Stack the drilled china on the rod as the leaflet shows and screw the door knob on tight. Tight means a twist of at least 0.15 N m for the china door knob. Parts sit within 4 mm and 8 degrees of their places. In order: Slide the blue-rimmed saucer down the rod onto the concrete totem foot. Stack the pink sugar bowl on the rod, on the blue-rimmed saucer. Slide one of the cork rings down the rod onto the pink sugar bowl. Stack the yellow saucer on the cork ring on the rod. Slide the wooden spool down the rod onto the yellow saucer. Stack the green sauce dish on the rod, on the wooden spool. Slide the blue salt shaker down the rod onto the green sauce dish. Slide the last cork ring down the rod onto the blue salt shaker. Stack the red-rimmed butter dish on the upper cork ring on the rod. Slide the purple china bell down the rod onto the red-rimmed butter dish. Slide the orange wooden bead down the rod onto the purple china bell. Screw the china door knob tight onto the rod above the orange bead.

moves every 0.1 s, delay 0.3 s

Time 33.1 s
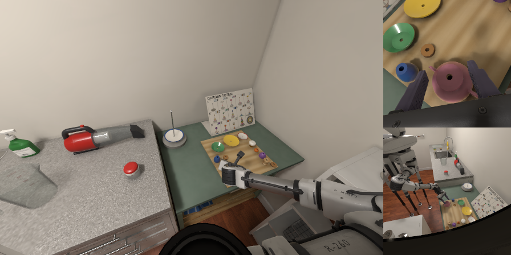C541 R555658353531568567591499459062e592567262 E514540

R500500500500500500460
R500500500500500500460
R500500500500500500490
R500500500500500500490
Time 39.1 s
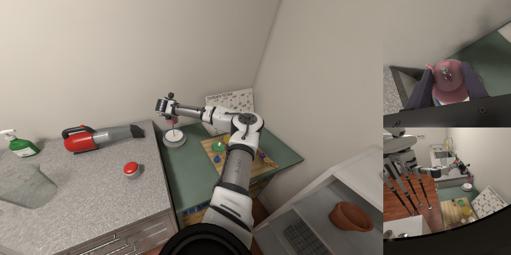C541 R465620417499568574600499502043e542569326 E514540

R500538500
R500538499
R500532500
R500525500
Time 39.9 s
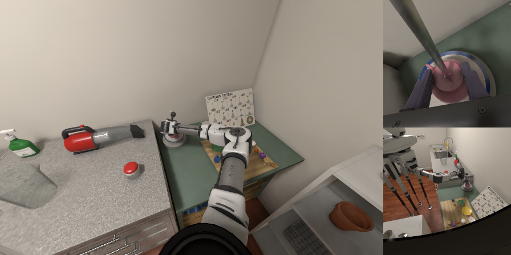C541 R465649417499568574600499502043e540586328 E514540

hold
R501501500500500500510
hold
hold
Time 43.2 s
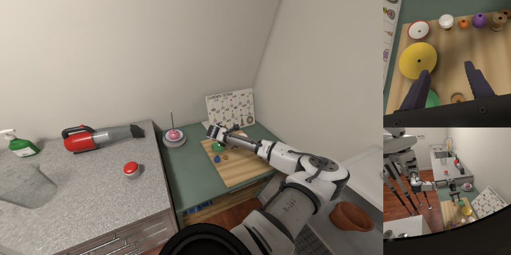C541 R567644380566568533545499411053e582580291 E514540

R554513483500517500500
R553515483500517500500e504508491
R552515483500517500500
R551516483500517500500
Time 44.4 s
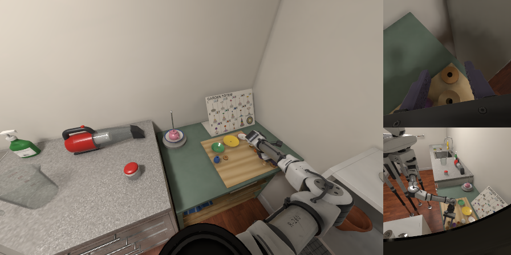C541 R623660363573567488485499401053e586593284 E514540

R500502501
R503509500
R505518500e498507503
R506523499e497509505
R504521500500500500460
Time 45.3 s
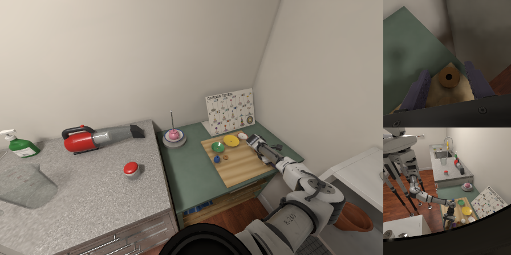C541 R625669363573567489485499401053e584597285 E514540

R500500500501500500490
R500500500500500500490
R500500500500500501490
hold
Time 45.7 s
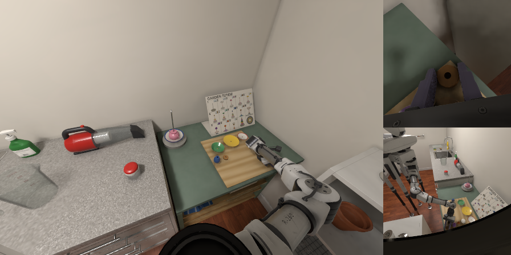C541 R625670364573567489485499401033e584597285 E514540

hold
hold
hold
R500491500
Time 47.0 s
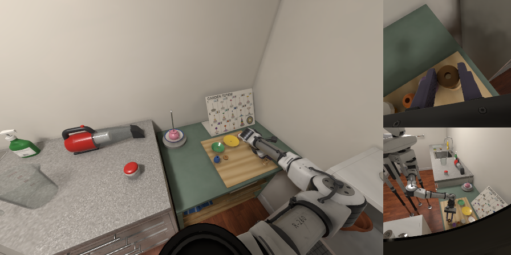C541 R607652369574568504506500400033e587586282 E514540

R448481517499483500500
R448481517499483500500
R447480518500482500500e494486511
R447480518500482500500e493485512
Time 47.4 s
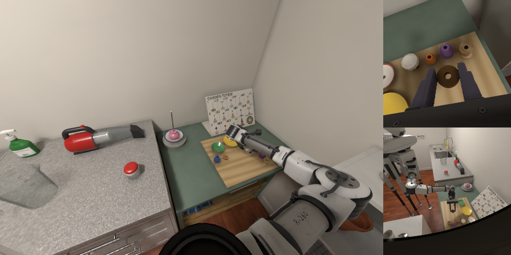C541 R588645374571567520527500404033e586581284 E514540

R447480517500482500500e492486513
R446480517500482501500e490488515
R446480517500482501500
R446480517500483500500
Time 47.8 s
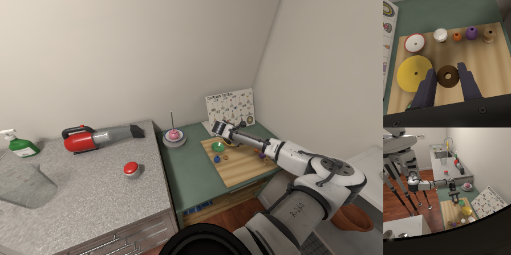C541 R563635382563567539553499415033e582574290 E514540

R446480517500482500500
R446480518500482500500
R447480517500482500500e485488517
R446480517500482500500
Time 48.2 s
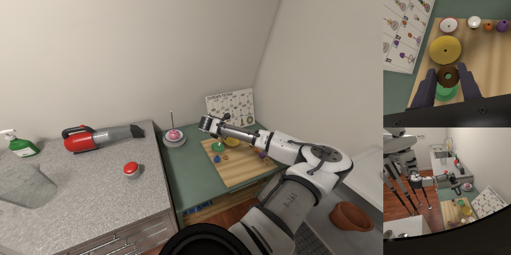C541 R543628387553568551570499429033e579571295 E514540

R446479517500482500500
R446479517500482501500
R446480517500482501500
R445480517501482500500e480492518
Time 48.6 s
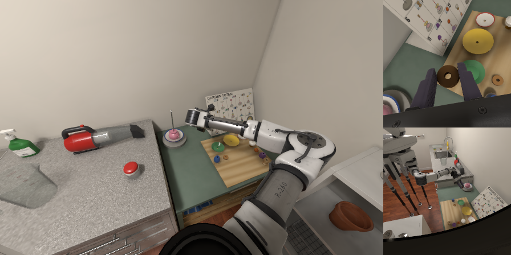C541 R521619394538568563586498449033e572567303 E514540

R445480517501482500500e480492517
R446479516500482500500e478492517
R448480515500483501500e478494516
R451481514500484501500
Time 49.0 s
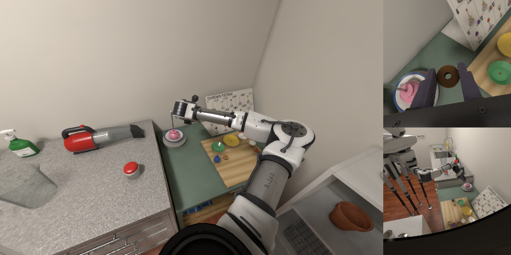C541 R495610401519568571597498476033e562563312 E514540

R461486511500487500500
R473490508501491500500
R486495505501495500500
R496498502
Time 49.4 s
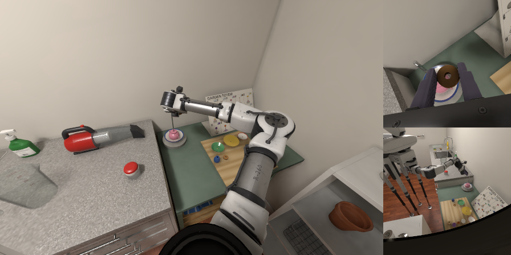C541 R475603406503568573600499498033e553561318 E514540

hold
hold
R496501507
R491502514
R486503520
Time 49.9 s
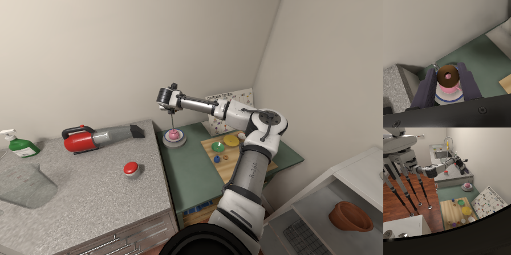C541 R472602407499568573600499502033e552562319 E514540

R485504521
R488506516
R494509509
R498509504
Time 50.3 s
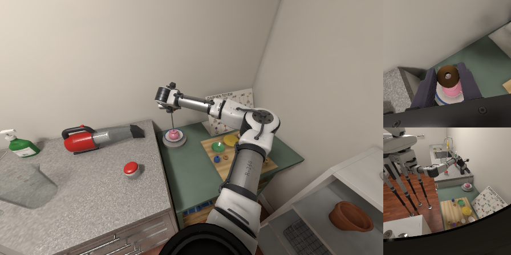C541 R468602412500568573600498502033e547563322 E514540

R499508501
R499508500
R500510500
R500517500e500505501
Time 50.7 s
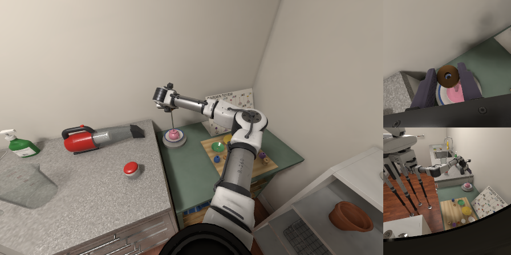C541 R465605417500568573600498502033e543565325 E514540

R500525500
R500534499
R500540499
R500543500
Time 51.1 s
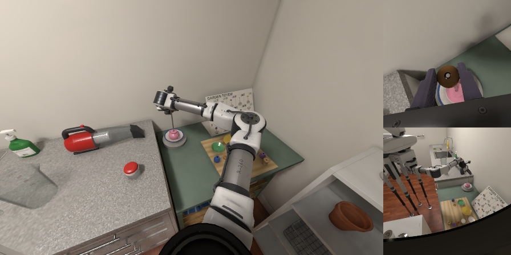C541 R465611417499568573600499502033e543568326 E514540

R500543500
R500544500e498521502
R500543500
R500538500
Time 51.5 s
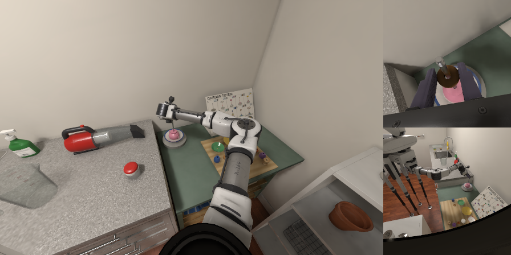C541 R465625417499568573600499502033e543575326 E514540

R500532500
R501523500
R500514500
R500507499
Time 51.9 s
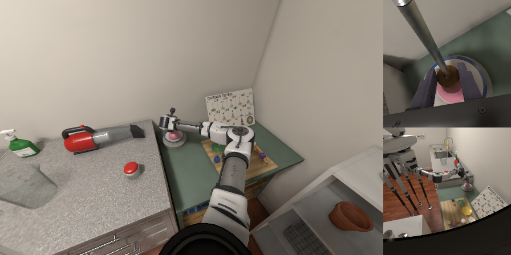C541 R465644417499568574600499502033e541586327 E514540

hold
R500500500
hold
R500500500500500500510
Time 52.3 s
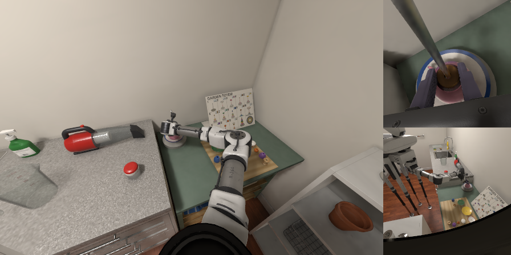C541 R465650417499568574600499502033e541589327 E514540

hold
hold
hold
hold
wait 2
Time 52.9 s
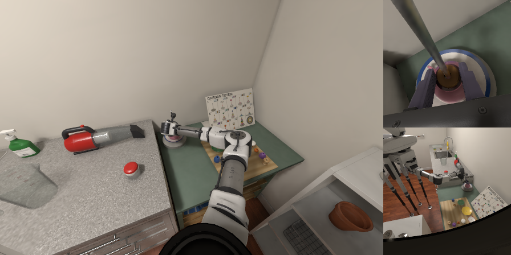C541 R465650417499568574600499502043e541589327 E514540

hold
R500494492
R501487483500499500473
R510483477499498497500
R522484477499496493500
R534490483498494488500
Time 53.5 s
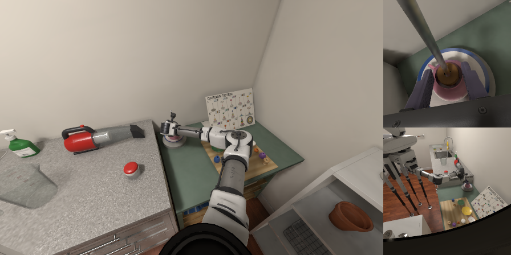C541 R465647413499568574600499503043e543587326 E514540

R543497489498492485500e525474484
R548500493498491483500
R549501493498491483500
R548502493497491483500
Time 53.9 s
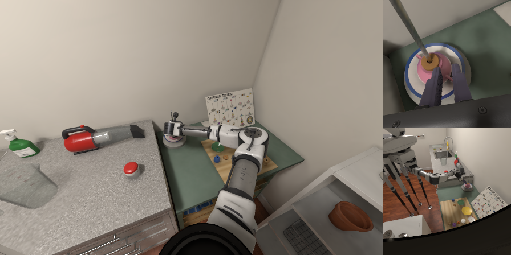C541 R478643406503569573598484511016e553578321 E514540

R548503494497491483500
R548504494498490484500
R548505493498490484500
R548507493498491483500
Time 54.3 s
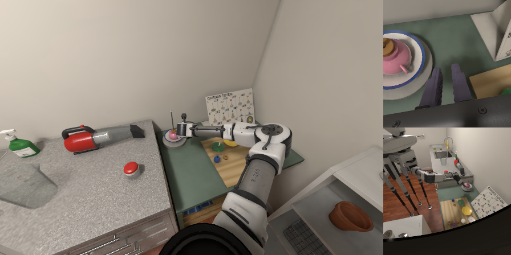C541 R498643404511569572589461524016e561569314 E514540

R548508493498491483500
R548509493498491483500
R549510493498491484500
R548510493498491484500
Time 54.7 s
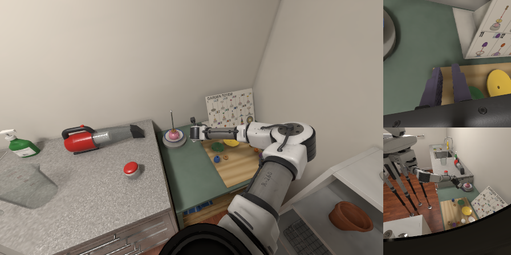C541 R518646402517567572573442537016e568563307 E514540

R547512493498491483500
R547513493498491483500
R548515493498491484500
R546515494498491484500
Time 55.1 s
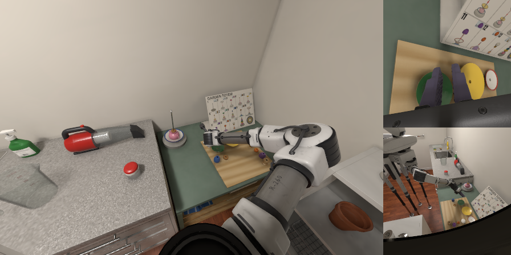C541 R538650399523564573552428546016e572559301 E514540

R542514494498492485500
R532511495499494489500
R523508497499496493500
R512504498499497496500
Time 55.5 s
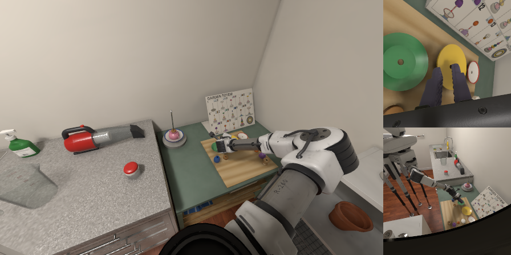C541 R557656397528560575528420553016e575560297 E514540

R504502499
R500500500
hold
R500501500
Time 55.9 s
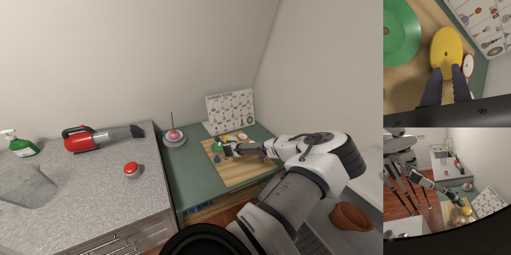C541 R563659396529559576520419555016e577560295 E514540

R500510502
R501519503
R502523506
R502521508
R503514509
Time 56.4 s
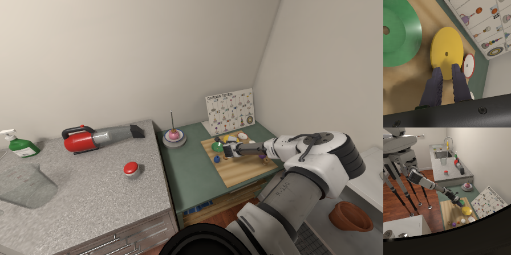C541 R563660397529559576520419555016e577562296 E514540

R503506509
R503501505
R501500502500500500484
R501500501
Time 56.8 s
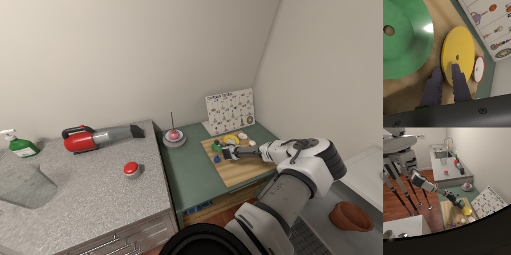C541 R564668400529559576520419555016e576570299 E514540

hold
hold
hold
hold
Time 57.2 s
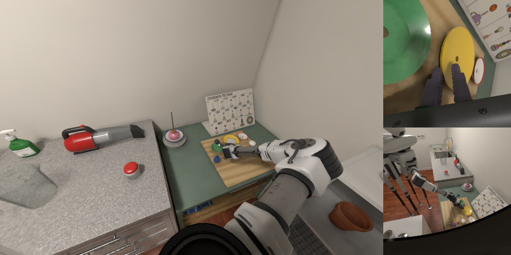C541 R564668401529559576520419555016e576570299 E514540

hold
hold
R500495500501500500500
R500488500503500499500
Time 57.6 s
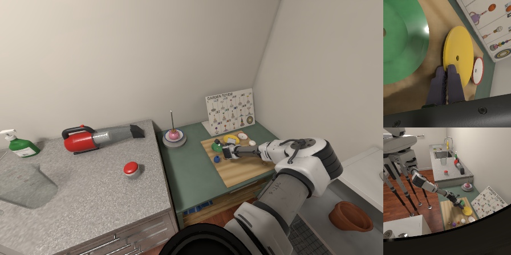C541 R564668402529558576520419555005e576570299 E514540

R500483500503500498500
R499480500504500498500
R496476501505500498500
R490472501505499498500
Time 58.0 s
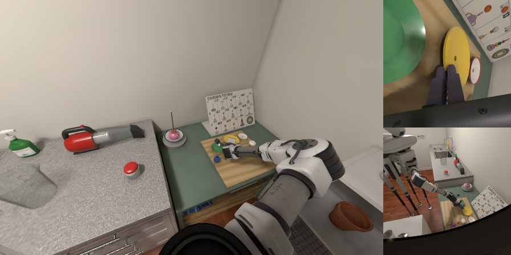C541 R564665401530556578519417553004e576568298 E514540

R476469502504497499500
R463468502503496499500
R454468503503495499500
R452469503502494499500e489484507
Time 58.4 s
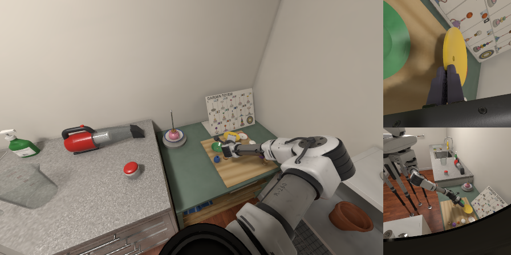C541 R562656401530551581517414548004e577564296 E514540

R451469502502494500500e496494502
R451469502502494500500e494493504
R452469503502494500500e489487507
R451468503502494499500
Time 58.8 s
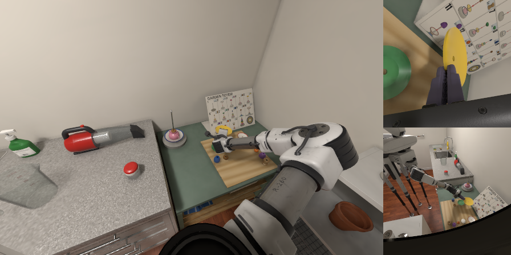C541 R543642402524548585512412546004e573556298 E514540

R451469502502495500500
R451468502502495500500
R451469503502494500500e489496509
R452469503502494499500e491499509
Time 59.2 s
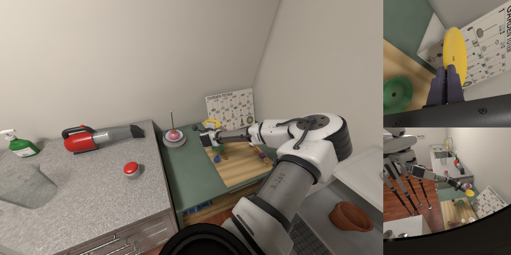C541 R522629402517545587508411545004e566549302 E514540

R452469502502494500500
R451468502503494500500
R450468502503494499500e485499512
R451469503502494499500e486503513
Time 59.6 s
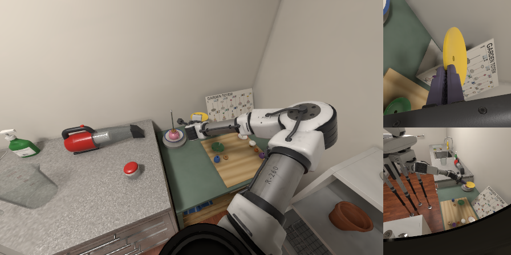C541 R502616403511543590504410543004e560546306 E514540

R454471502502495500500
R457471502502495500500
R466477501502496500500
R476485501501497500500
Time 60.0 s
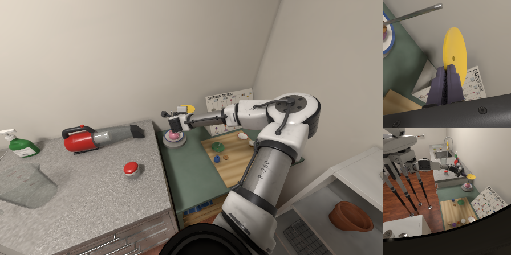C541 R484605403504541591501409541004e555545310 E514540

R488492501501498500500
hold
hold
hold
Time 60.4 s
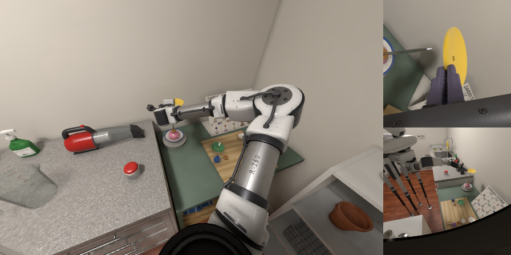C541 R470596403499539592499408539004e548541313 E514540

R497506500
R494512500501501501500
R491517500
R491518501501501501500
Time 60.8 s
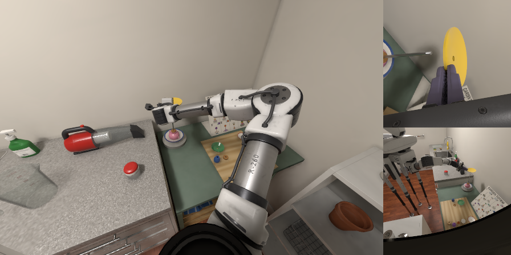C541 R469596403498539592498408539004e547542313 E514540

R493515500
R497512500
R499509500
R500508500
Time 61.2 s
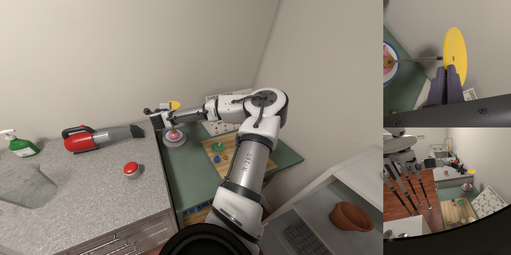C541 R465602403499538593500407538004e545546317 E514540

R500508500
R500509500
R500514500
R500520500
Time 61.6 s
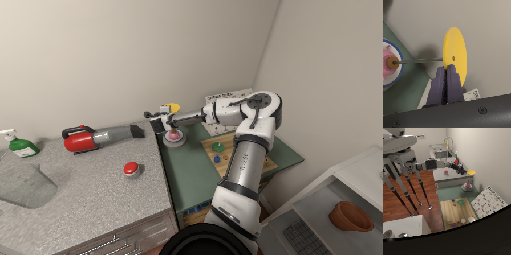C541 R465606403499538593500407538004e544549319 E514540

R500529500
R500535500
R500538500
R500538500
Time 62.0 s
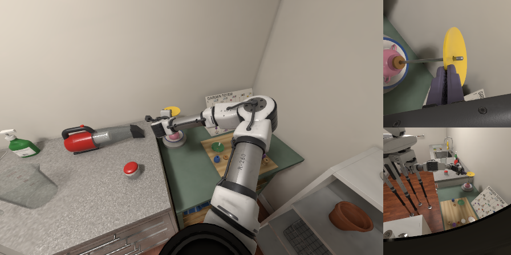C541 R465614403499538593500407538004e544554321 E514540

R500538499
R500537499
R501536500
R500533500
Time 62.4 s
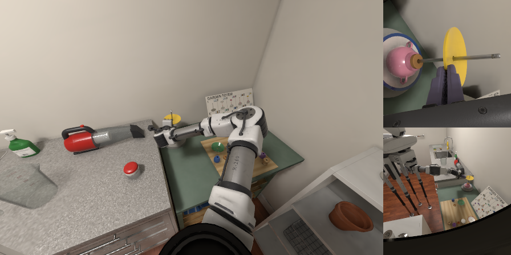C541 R465630403499537593500407537004e542565325 E514540

R500523500499500500500
R500513499498500500500
R501506500497500500500
R500505500497500500500
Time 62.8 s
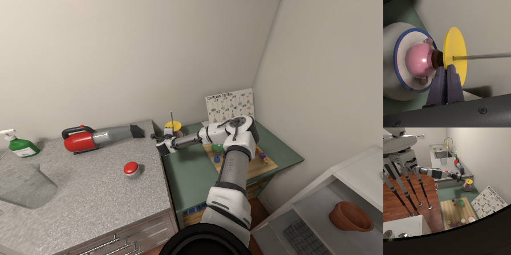C541 R465643403499538593500407538004e540574327 E514540

hold
hold
hold
R500500500500500500510
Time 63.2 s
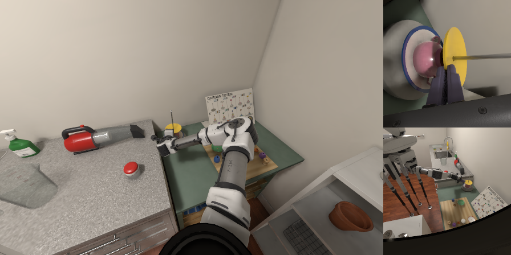C541 R465646404499541591500409541004e540574327 E514540

hold
hold
hold
hold
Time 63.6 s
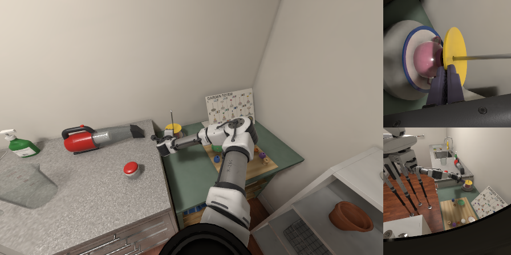C541 R465646404499541591500409541004e540574327 E514540

hold
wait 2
R500496490
R503492480500501501539
R516491476500505505500
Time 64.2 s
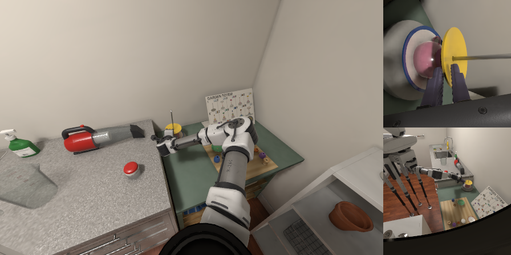C541 R465646404499541591500409541014e540574327 E514540

R530495478501509508500
R540500483501512511500
R544503488501514512500
R547503490501515512500
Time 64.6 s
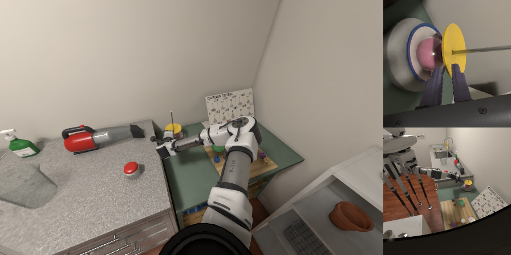C541 R470643396501541591506409541030e547573324 E514540

R547504490501515513500
R547504490502514513500
R546504490502514512500
R546505490501515512500
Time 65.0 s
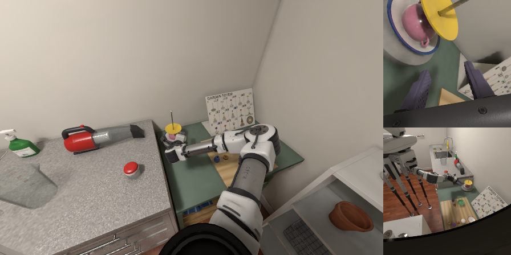C541 R488644391512541590529412537053e560577316 E514540

R547504490501515513500e528512471
R547504490502515513500e528512468
R547504489502514512500e524512468
R546504490501514512500
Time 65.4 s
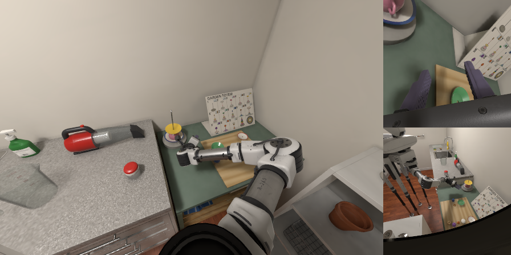C541 R507646387522543587551419527053e572581305 E514540

R546504490501515513500
R546504490501515513500
R547505489501514512500
R547505489502514512500
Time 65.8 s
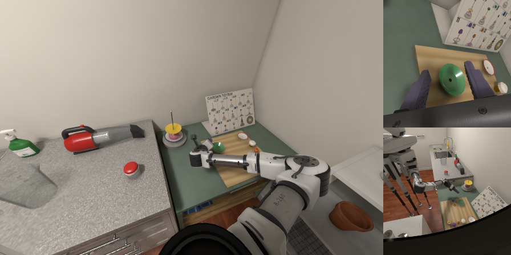C541 R524647384530546583568428515053e580585295 E514540

R546504489502515513500
R546504489501515513500
R546504489501514513500
R546504490501514513500e508509468
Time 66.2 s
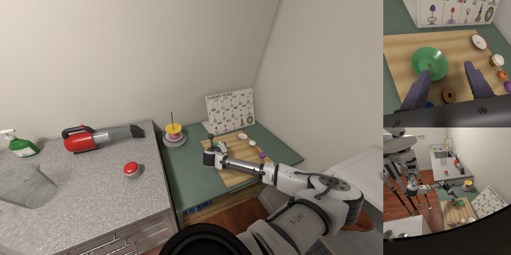C541 R544649380538551577581442499053e587587281 E514540

R546505490501515512500e507509470
R546504489501515512500
R546504489501514512500
R546504489502514513500
